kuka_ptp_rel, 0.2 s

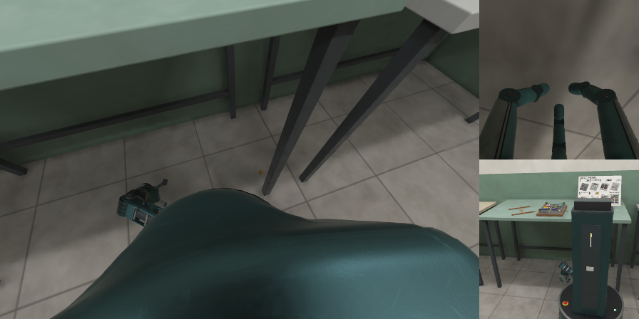R joints -49 18 68 -35 -66 -116, 410 296 85, -1 0 -100, -99 11 1, 38, tips 0 -27 152, 23 14 153, -24 14 153. Torso joints 46. Base. Head -17 62. Camera 92 -19 921, 45 -14 -88, -30 -96 0

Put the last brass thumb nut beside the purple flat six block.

PTP_REL {A1 6.75, A2 -0.01, A3 -0.01, A4 -0.07, A5 0.03, A6 -0.10}
